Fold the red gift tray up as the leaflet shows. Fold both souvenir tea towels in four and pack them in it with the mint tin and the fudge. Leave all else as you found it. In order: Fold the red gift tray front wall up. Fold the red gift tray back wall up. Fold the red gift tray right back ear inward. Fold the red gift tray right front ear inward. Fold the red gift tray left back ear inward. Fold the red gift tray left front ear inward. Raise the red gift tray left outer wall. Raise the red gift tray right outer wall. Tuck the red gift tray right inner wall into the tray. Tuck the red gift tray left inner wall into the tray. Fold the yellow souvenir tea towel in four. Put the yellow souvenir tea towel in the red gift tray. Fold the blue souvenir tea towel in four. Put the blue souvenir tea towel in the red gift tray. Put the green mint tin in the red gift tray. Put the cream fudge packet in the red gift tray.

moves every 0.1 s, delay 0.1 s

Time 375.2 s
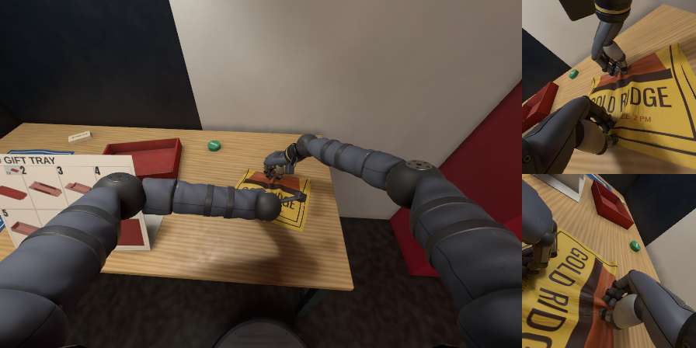C549 R513657383500600500411500546008t515533625i521557626m504554626r487554622l472557609e575579313 L501657345500600500527500404006t515464625i521442626m504443625r488444622l472443609e430586311 E500549

Rt500508499i500494500m500494499r500494500l500494500 Lt500494499i500508499m500505500r500505500l500505500
Rt500509499i500493499m500493499r500495500l500494500 Lt500493500i500508499m500506500r500505500
Rt500504498i500492498l500495500 Lt500492499i499508498m500506499r500506500l500505500
Rt500509498i499495499m501497499 Li499504499m500502499
Rt501521493i499490496m501495497 Lt500492497i499507498m500504498
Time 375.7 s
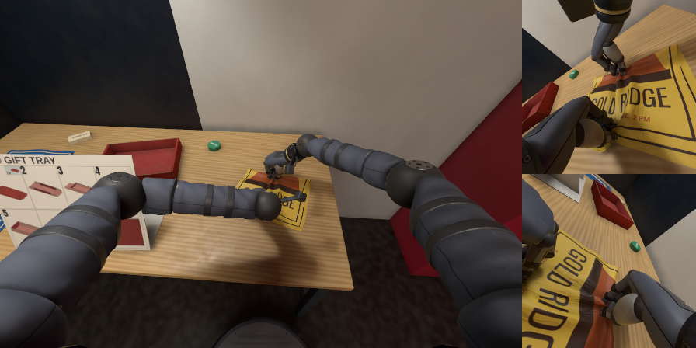C549 R513657383500600500411500546001t516535626i522551626m503549626r487547622l472549609e575579313 L501657345500600500527500404000t515461626i522445627m504447626r487452622l472450609e430586311 E500549

Rt502531488i498486494m501492495 Lt502482493i499513495m500506497
Rt503535484i498483492m501490494 Lt503472488i498519493m501509496
Lt504467484i497521491m501510495
Rm502490495
Rt503534485
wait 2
R500495502e502493501 L500495498
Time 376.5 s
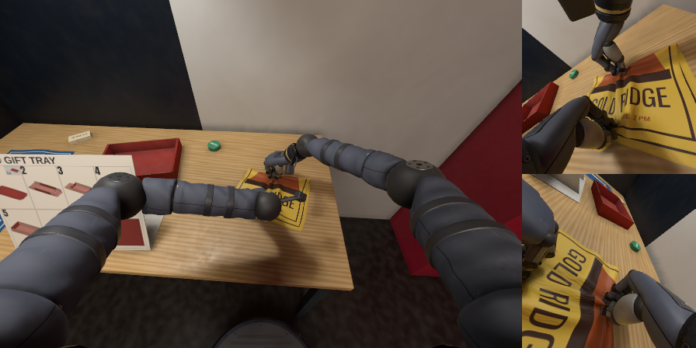C549 R513657383500600500411500546000t515537626i521552626m503551626r487547622l472549609e575579313 L501657345500600500527500404000t516460625i523447627m504447626r487453622l472451609e430586311 E500549

R500487502 L500487498
R500476502 L500478499t503468485e496487505
R501469501 L500471499e496483506
R501466501 L500467499e495483505
R501468500 L500469499e496485504
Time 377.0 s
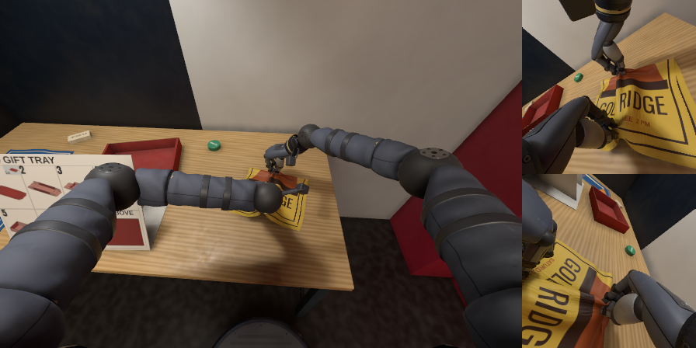C549 R513646383500600500411500546000t515537626i521552626m503551627r487547622l472549609e578572314 L501646345500600500527500404000t516460625i524447627m504447626r487453622l472451609e429581312 E500549

R501479501 L500481499
hold
L500499499
hold
L500500499
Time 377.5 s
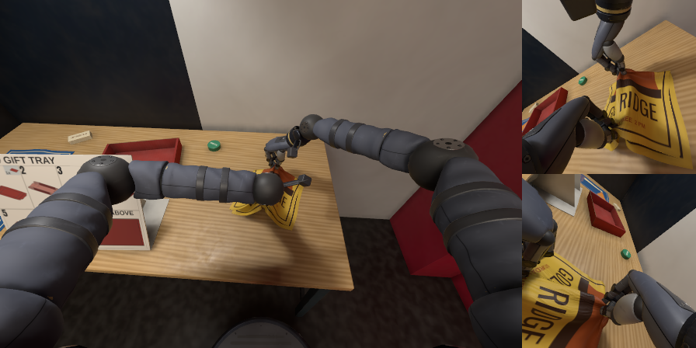C549 R513640383500600500411500546000t515537626i521552626m503551627r487547622l472549609e581567314 L501639345500600500527500404000t516460625i524447627m504447626r487453622l472451609e428577313 E500549

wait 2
R500499501
R500498501 L500500499
R500490501 L500491499500501500500
R501479501 L499480499
R501472501501501500500 L499473499500501500500
R501471500 L499472499500502500500
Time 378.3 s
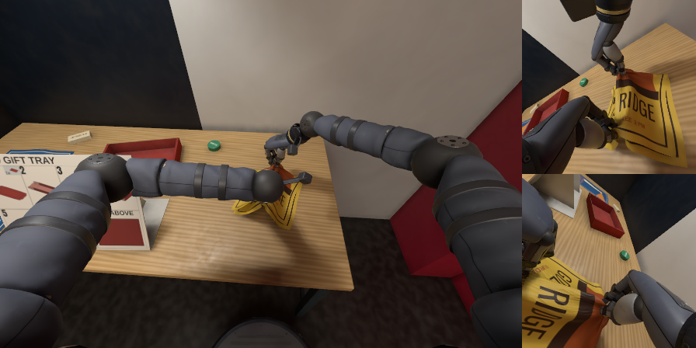C549 R513636383500600500411500546000t515537626i521552626m503551627r487547622l472549609e582565314 L501635345500600500527500404000t516460625i524447627m504447626r487453622l472451609e427575314 E500549

R502471500500502500500e506480500 L499472500e495484503
R502472501e505480500 L499473500e496483503
R501472501500501500500 L499473499500501500500e498483503
R501472500500501500500 L499473499500502500500
R503475497500504501500 L497476499500505500500
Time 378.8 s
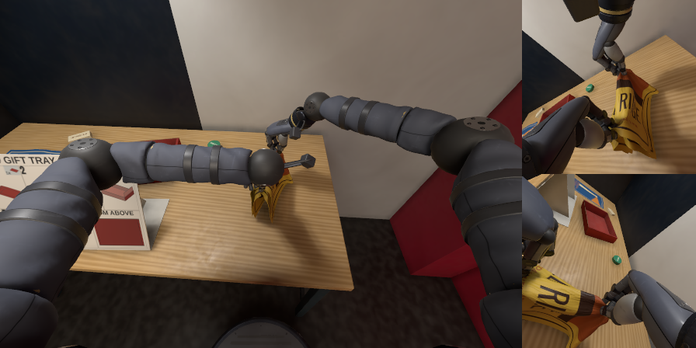C549 R514621383500600500412500548000t515537626i521552626m503551627r487547622l472549609e585556314 L500621345500600500525500403000t516460625i524447627m504447626r487453622l472451609e425567315 E500549

R505480494501507501500 L494481498501508500500
R506484492501508501500 L492485498501510501500
R506484491501508501500 L492485498502511501500
R506484491501508502500 L492485498502511500500
R506483491502508502500e513481492 L492484499502511500500
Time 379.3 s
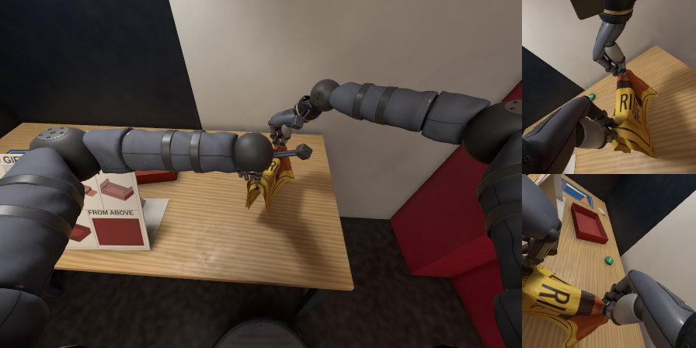C549 R516611380499600501418498558000t515537626i521552626m503551627r487547622l472549609e592547311 L497610345500600502510502401000t516460625i524447627m504447626r487453622l472451609e419561314 E500549

R506484490501508501500e512480491 L492484499502511500500
R506484490501508501500e510479491 L492485498502511500500
R506485490501508502500 L491485498501511500500
R506484491501507502500 L492485499501511500500
R505484490502508501500 L492484500502511499500
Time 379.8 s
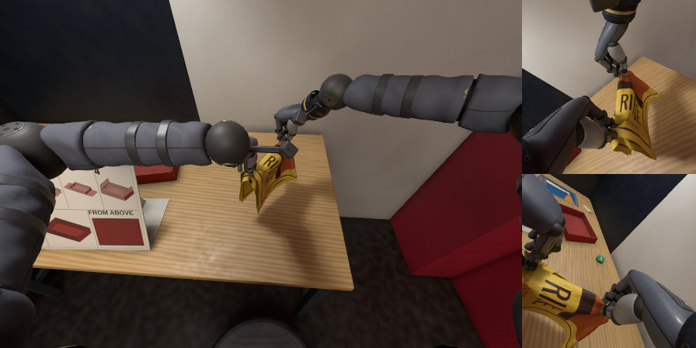C549 R519602375496600505428494569000t515537626i521552626m503551627r487547622l472549609e598537306 L493602344501600506490506401000t516460625i524447627m504447626r487453622l472451609e409556311 E500549

R505482489502509501500 L493483501503511499500
R504481488503509502500 L493482501503512499500
R504481487503509502500 L493481502504512499500e482490489
R504482487503509502500 L493481503504512498500
R504481487503510502500 L493481503503512498500
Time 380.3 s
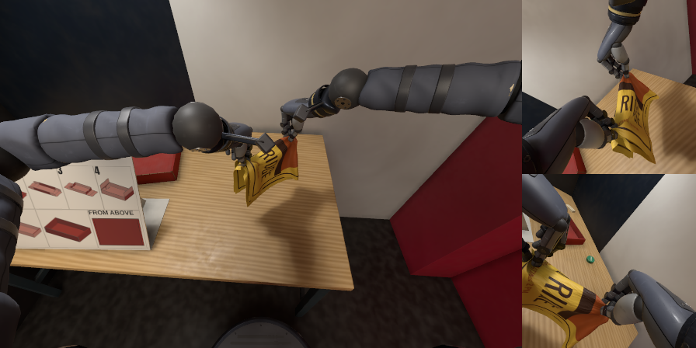C549 R521593369493599510440488579000t515537626i521552626m503551627r487547622l472549609e603529300 L490593345504599511469512406000t516460625i524447627m504447626r487453622l472451609e399553305 E500549

R504482487503510502500 L493482502503512498500
R504481487503509502500 L493482502503512498500
R503482487503509502500e505490490 L493482502504512499500
R504482488503509502500 L493482503504511499500
R503488492501506501500 L495487502502508499500
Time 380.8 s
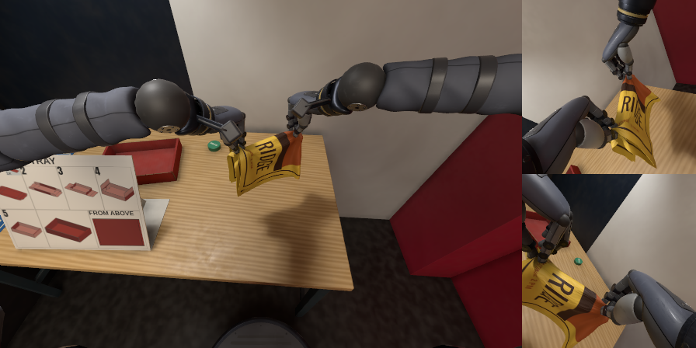C549 R523582361492598518458480588000t515537625i521552626m503551627r487547622l472549609e608523294 L486582347511598517447520418000t516460625i524447627m504447626r487453622l472451609e389549297 E500549

hold
hold
R501501501500500500500
L499501500
hold
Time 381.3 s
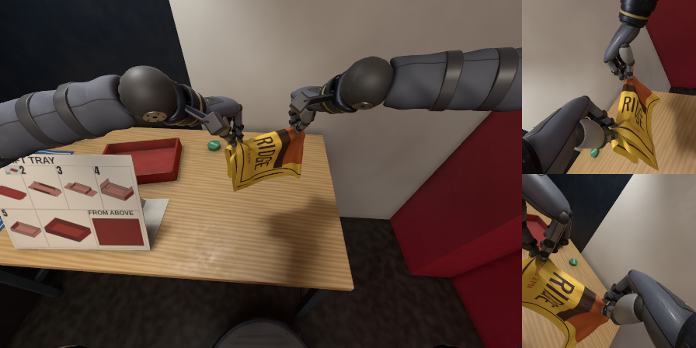C549 R523580360491598519461479590000t515537625i521552626m503551627r487547622l472549609e609522293 L485579347512598517443521421000t516460625i524447627m504448626r487453622l472451609e388549296 E500549

hold
hold
hold
hold
hold
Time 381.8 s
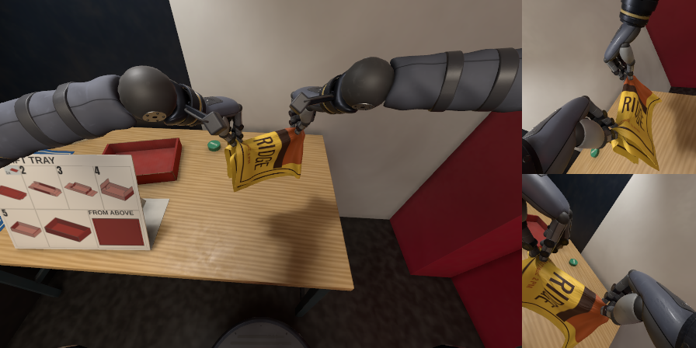C549 R523580360491598519461479590000t515537625i521552626m503551627r487547622l472549609e609522293 L485579347512598517443521421000t516460625i524447627m504448626r487453622l472451609e388549297 E500549

hold
hold
hold
hold
hold
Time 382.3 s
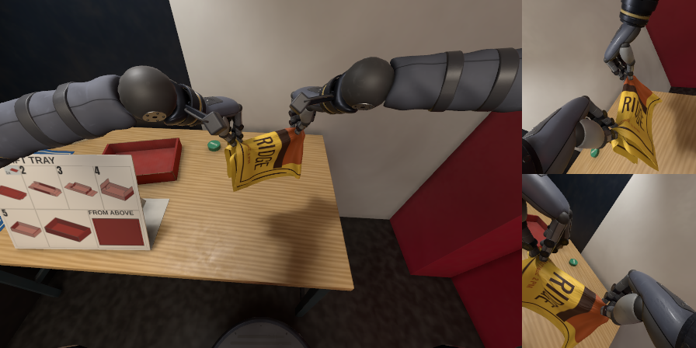C549 R523580360491598519461479590000t515537625i521552626m503551627r487547622l472549609e609522293 L485579347512598517443521421000t516460625i524447627m504448626r487453622l472451609e388549297 E500549

hold
hold
hold
hold
hold
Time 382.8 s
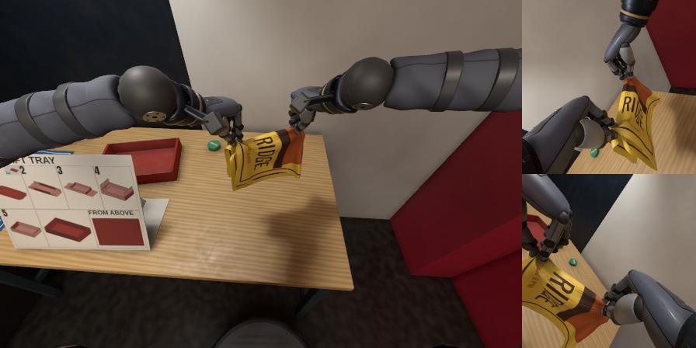C549 R523580360491598519461479590000t515537625i521552626m503551627r487547622l472549609e609522293 L485579347512598517443521421000t516460625i524447627m504448626r487453622l472451609e388549297 E500549

hold
hold
hold
hold
R501488497502501500500 L498488500502502498500
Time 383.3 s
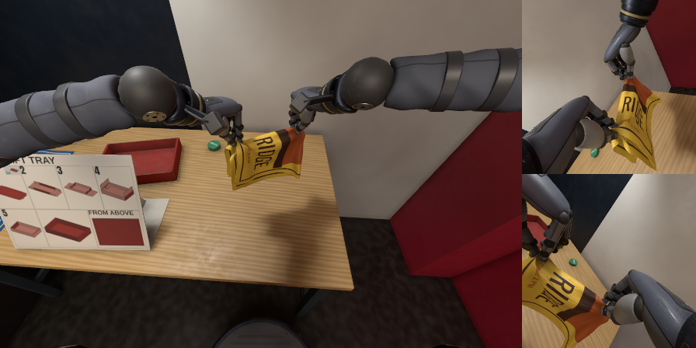C549 R523580360491598519461479590000t515537625i521552626m503551627r487547622l472549609e609522293 L485579347512598517443521421000t516460625i524447627m504448626r487453622l472451609e388549297 E500549

R500475493505503501500 L496476500504504497500
R499468490506503502500 L495469499504505496500e492490491
R499468490506503502500 L495469498504505496500e491489490
R499469491506503502500 L496469499504505496500
R500470492506504502500e501487490 L496470500504505496500
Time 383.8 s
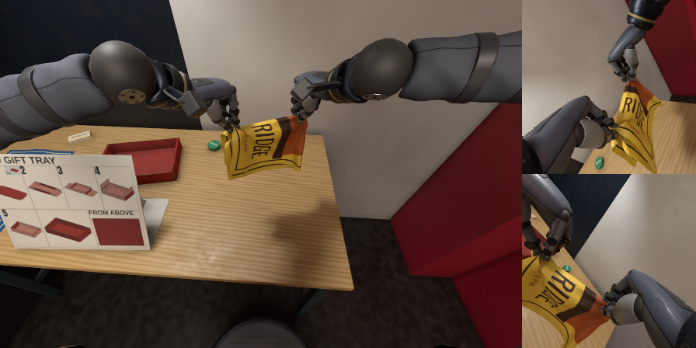C549 R523566356490595529467469589000t515537625i521552626m503551627r487547622l472549609e611518288 L484566347520595523438530427000t516460625i524447627m504448626r487453622l472451609e384545292 E500549

R500470492505504502500 L496470501505505496500
R499470491505503501500 L496469500505505496500
R499470491506503501500 L496470500504505496500
R499469491506503502500 L496470500504506496500
R499470491506503502500e499488489 L496469500505506496500
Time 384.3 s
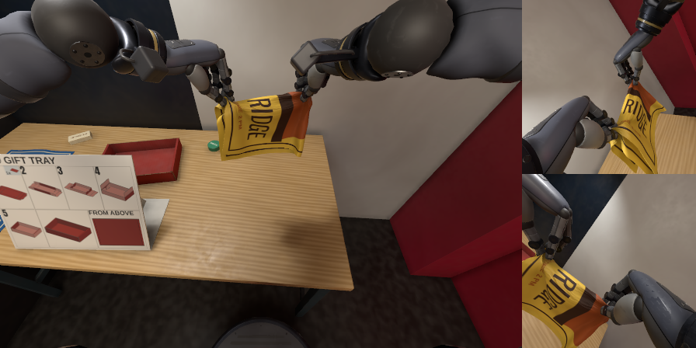C549 R523551352489592538473460588000t515538625i521552626m503551627r487547622l472549609e611513284 L482551347529592527435540435000t516460625i524447627m504448626r487453622l472451609e382543290 E500549

R499472492505503502500e498487490 L496471500504505496500
R499482494503502501500 L497482500502503497500
hold
hold
hold
